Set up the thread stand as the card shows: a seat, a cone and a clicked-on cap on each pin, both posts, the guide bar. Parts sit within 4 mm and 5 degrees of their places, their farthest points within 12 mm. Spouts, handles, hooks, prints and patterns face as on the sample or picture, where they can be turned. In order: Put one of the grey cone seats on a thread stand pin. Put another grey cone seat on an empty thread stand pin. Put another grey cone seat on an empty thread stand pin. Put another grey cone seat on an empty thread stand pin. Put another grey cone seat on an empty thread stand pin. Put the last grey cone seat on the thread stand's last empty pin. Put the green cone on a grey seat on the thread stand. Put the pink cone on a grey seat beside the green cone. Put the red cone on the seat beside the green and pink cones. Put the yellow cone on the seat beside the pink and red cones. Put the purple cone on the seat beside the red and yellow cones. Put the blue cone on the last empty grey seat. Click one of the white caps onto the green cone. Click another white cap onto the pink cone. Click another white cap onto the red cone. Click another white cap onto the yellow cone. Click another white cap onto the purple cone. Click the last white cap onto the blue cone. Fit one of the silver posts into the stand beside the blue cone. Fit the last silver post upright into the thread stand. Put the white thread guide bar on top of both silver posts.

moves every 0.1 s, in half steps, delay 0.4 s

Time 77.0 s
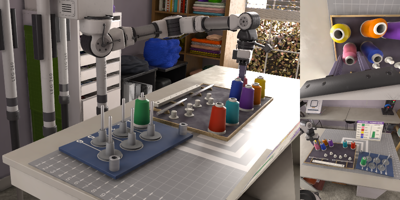C519 R593591586500600500464500407042e527547646

R500444500
R498420499
R495400493
R487394486
R472406468
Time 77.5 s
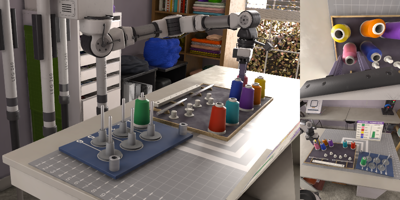C519 R593589586500600500464500407042e527545646

R459426451
R443456430
R434480418
R428494413
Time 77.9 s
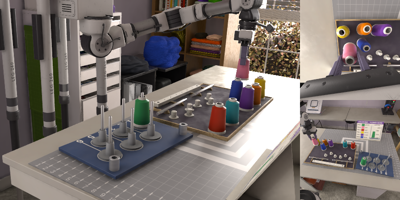C519 R592570584500600500464500407042e527536642

R428498413
R426498412
R426498412
R428498413
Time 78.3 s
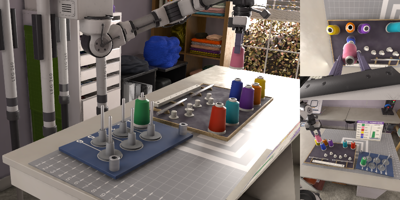C519 R581560572500600501464501407042e527530638

R428500413
R428498413
R426498412e505482443
R428498413e503480439
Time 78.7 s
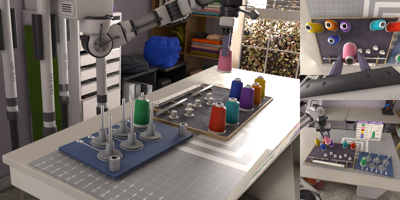C519 R566559554500600501464501407042e528528631

R428498413
R428498413
R426500412
R428498413
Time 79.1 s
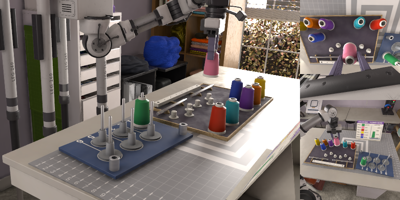C519 R551559536500600501464501407042e530525620

R428498413
R428498413
R428500413
R428500413
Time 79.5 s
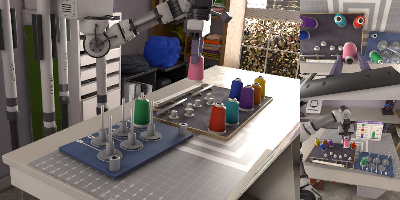C519 R536559518500600501464501407042e530522605

R427500414
R433502420497500501500e470492420
R441504429
R457506450
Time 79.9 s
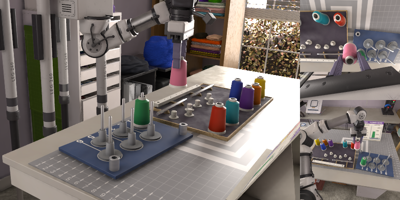C519 R521559500500600501464501407042e528520588

R474508469
R489506487
hold
hold
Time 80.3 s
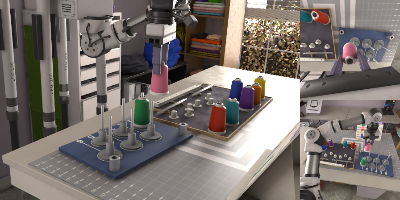C519 R507559484500600500464500407042e522519571

hold
R502512501
R503528499
R503554499
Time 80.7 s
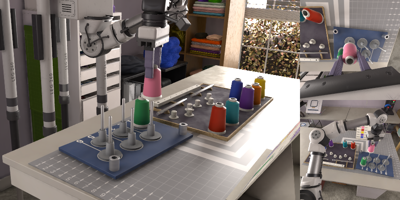C519 R504560480500600500464500407042e520520567

R500572500
R500582500
R502578501
R502568501
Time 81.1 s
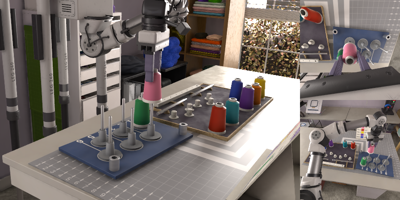C519 R504564480500600500464500407042e521521567

R500560500
R498544499
R500530500
R500514500
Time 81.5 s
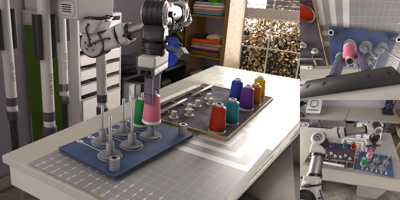C519 R504580480500600500464500407042e525528568

hold
hold
R500502500500500500515
hold
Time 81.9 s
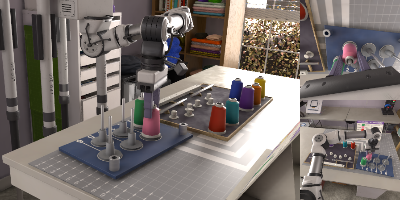C519 R504589480500600500464500407042e526532568

hold
hold
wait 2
R500492500
R502478501
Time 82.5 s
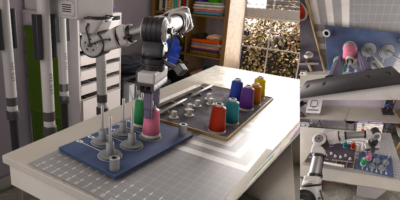C519 R504589480500600500464500407051e526532568

R510458503
R523434508
R547428515
R575440527
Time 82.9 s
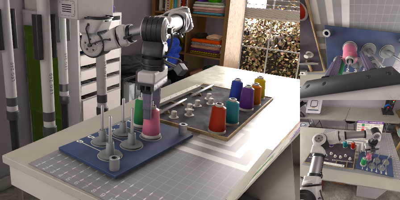C519 R504588480500600500464500407057e526532568

R597466535
R610490538
R613508537
R612518539
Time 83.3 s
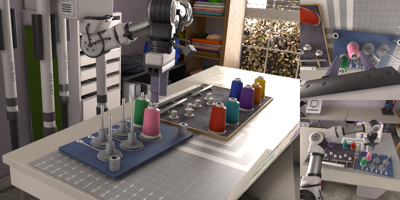C519 R511575482500600499464500407057e526528570

R607522538
R600524534
R581524528
R554520519
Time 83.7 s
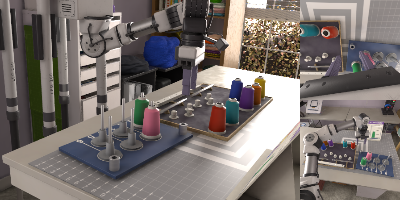C519 R533574489500600500464499407057e529528578

R527512509
R510506503
hold
R500500500
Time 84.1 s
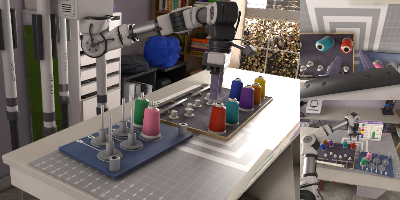C519 R552579496500600500464500407057e532533583

hold
R501504498
R501516498e500498500
R501532498e502506504
R501546498
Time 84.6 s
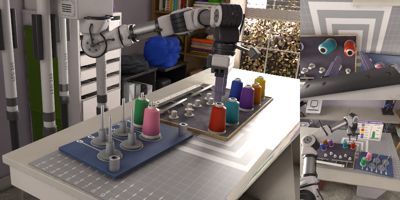C519 R554580496500600500464500407057e533534584

R500550500
R502540501
R500524500
R500510500
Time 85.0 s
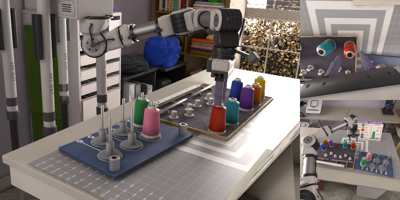C519 R554584496500600500464500407057e533534584

hold
R500500500
R500500500500500500460
R500500500500500500460
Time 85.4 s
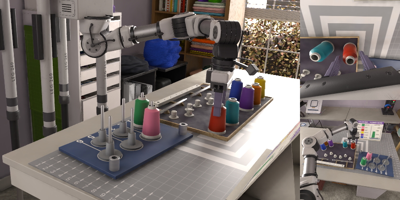C519 R554591496500600500464500407057e534538585

R500500500500500500460
hold
R500500500500500500460
R500500500500500500490
R500492500500500500490
R498480499500500500490
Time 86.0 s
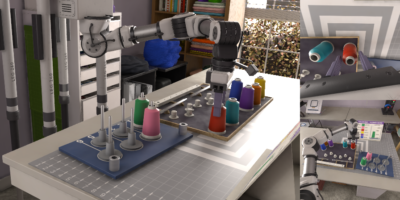C519 R554591496500600500464500407045e534538585

R490456497
R477432496
R456416493
R434416487
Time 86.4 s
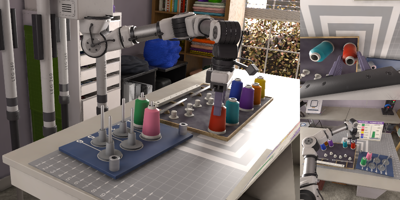C519 R554590496500600500464500407043e534538585

R415426483
R403440481
R395452479
R390462479
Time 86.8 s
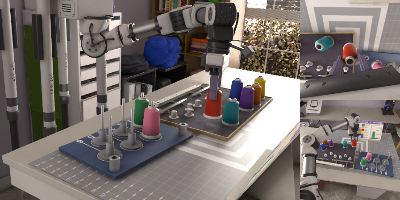C519 R548577495500600500464500407043e532532584

R388468478
R388472478e481488464
R386474478e484500456
R386478478
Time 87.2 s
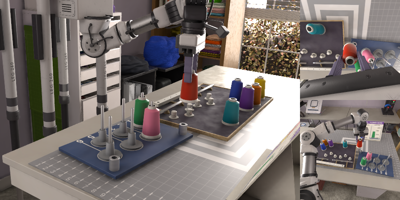C519 R528565491501600500464500407043e528524581

R390484479
R396494480
R419504484
R450514490
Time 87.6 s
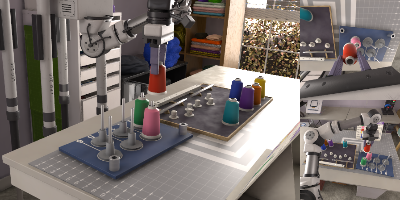C519 R504559487501600500464500407043e524521574

R480516495
R494510499
hold
hold
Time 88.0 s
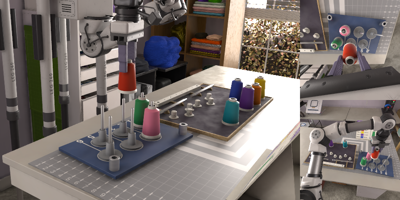C519 R485558483501600500464500407043e519519566

R502512501
R503528499
R503554499
R503572499
R502582501
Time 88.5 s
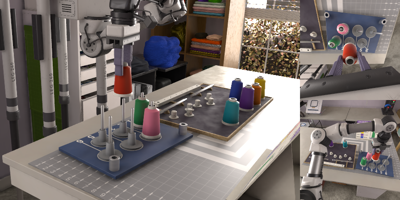C519 R484560483500600500464500407043e519519565

R500578500
R500568500
R500560500
R500544500
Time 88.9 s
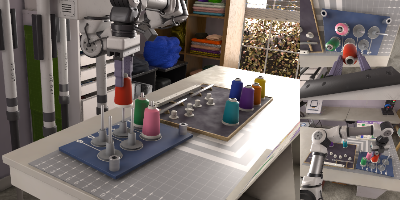C519 R484570483500600500464500407043e521524565

R500530500
R500514500
hold
hold
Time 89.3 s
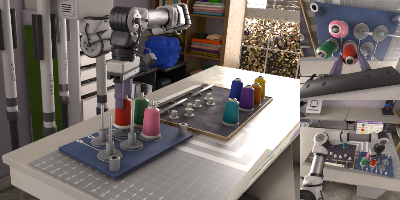C519 R484585483500600500464500407043e524530565

R500502500502500501514
hold
hold
hold
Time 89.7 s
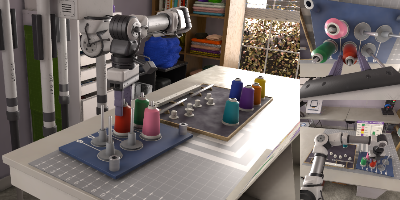C519 R484589483500600499464500407043e525532565

hold
hold
R500492500
R500480500
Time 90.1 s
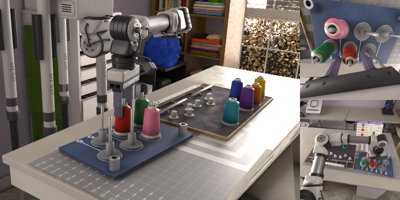C519 R484589483500600500464500407057e525532564

R505456503
R511432509
R528420523498498499500
R550428542
R573446558500498500500
R586468568502496501500
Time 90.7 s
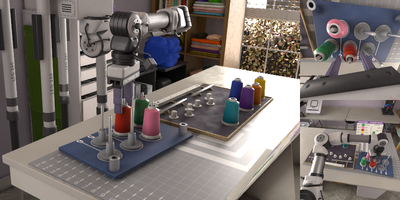C519 R484585483500600500464500407057e524531565

R592486573e525496588
R593498574501496498500
R593504574501496498500
R593508574500496500500
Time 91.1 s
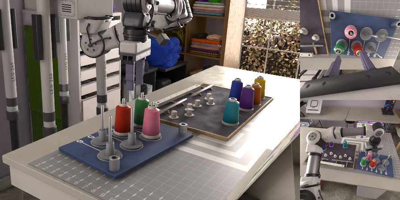C519 R494570491500600499465499406057e526525575

R593510574500496500500
R593510574
R592508573501496498500
R592508573502496501500
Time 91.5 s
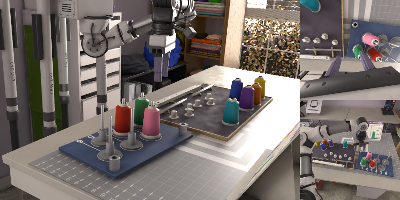C519 R513569506500600500468500405057e531525593

R593508574502496501500
R593510574500496500500
R592508576501496498500
R591508575501496498500
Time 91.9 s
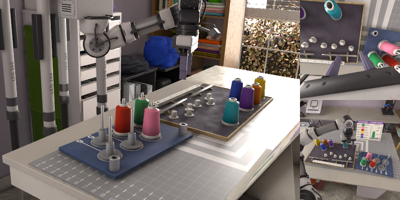C519 R532571521500600499470500405057e533530610

R592508573501496498500
R593510574500496500500
R593508574500496500500
R593508574501496498500
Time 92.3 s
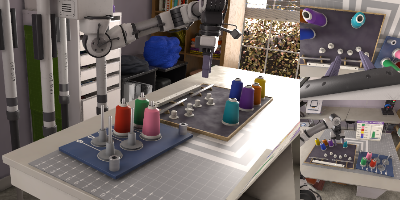C519 R551572536500600500473500404057e533534623

R592508573501496498500
R592510573501496498500
R593510574501496498500
R593510574500496500500
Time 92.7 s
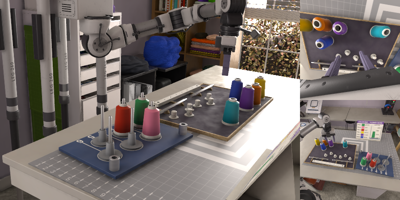C519 R570574551499600500475499403057e532537630

R588510571500496500500
R582512566
R568512550499498497500
R546514533
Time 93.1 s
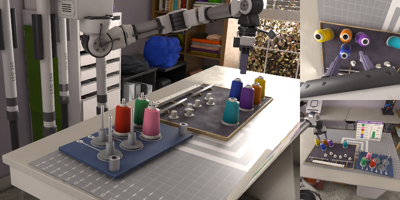C519 R590576566500600500478500402057e532539632

R525510517501498498500
hold
hold
hold
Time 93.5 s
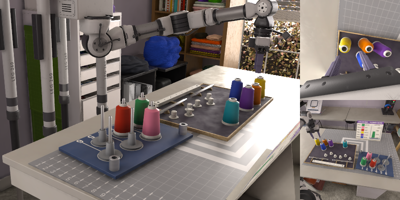C519 R606578580499600500480499402057e533540629

R501510498
R501524498
R501542498
R501552498
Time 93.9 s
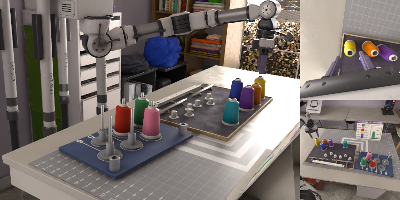C519 R610580582500600500481500402057e534541627

R501548498
R500532500
R500516500
hold
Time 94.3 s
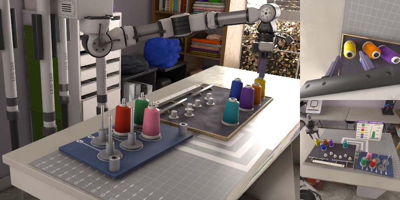C519 R610584581500600500481500402057e534543628

hold
R500498500500500500460
R500498500500500500460
R500500500500500500460
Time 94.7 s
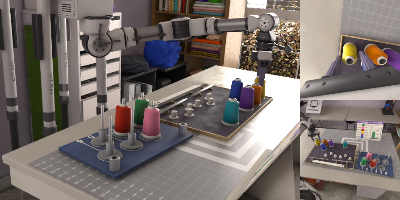C519 R610591581500600500481500402057e534547630

hold
R501500498500500500460
R500500500500500500490
R500498500500500500490
R500488500500500500490
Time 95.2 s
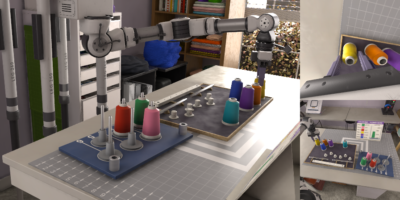C519 R610591581500600500481500402044e534547630

R498472499
R496444495
R492420493
R484402484
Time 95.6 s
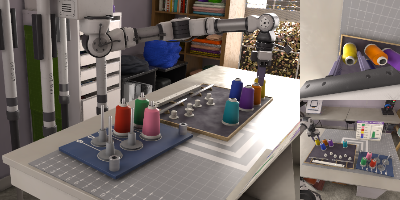C519 R610591581500600500481500402043e534547630

R474398473
R459404458
R447418447
R436440435
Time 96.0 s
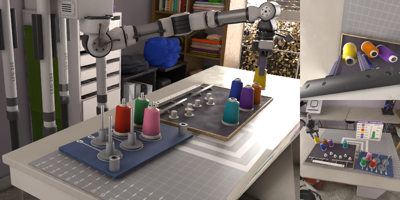C519 R609579580500600500481500402043e534542628

R426458428
R420478422
R419490419
R420500418
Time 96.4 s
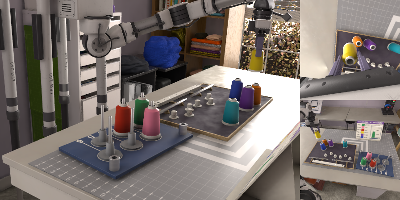C519 R600560571500600500481500402043e532532624

R420502418
R419502417
R419500419
R419502419
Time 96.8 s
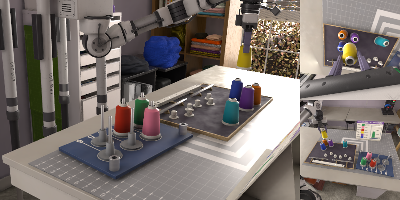C519 R584556556500600500481500402043e531528623

R419502419
R418502418
R419500419
R419502419e495486444
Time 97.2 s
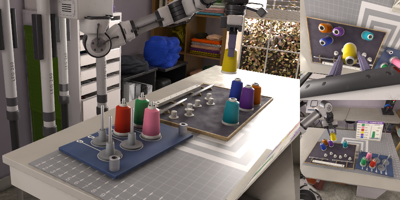C519 R567556539500600500481500402043e531527618

R419502419e494486439
R420502418e492488433
R420500418e491490431
R419502419e488492429
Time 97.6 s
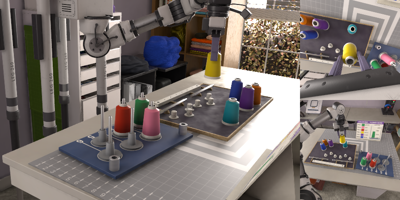C519 R550557522500600500481500402043e532525609

R419500419e483492426
R419502419e480494422
R418502418e475494419
R418502418
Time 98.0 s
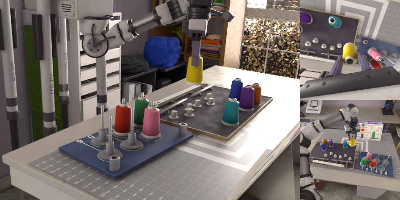C519 R533557506500600500481500402043e530523595

R419502419
R419502419
R421504420
R425504425
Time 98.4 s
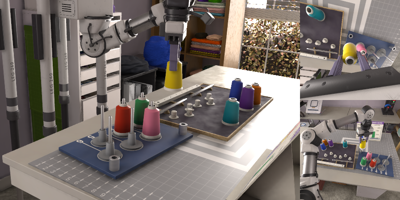C519 R517558489500600500481500402043e526521579

R436506435
R452508454
R472510472
R487506486
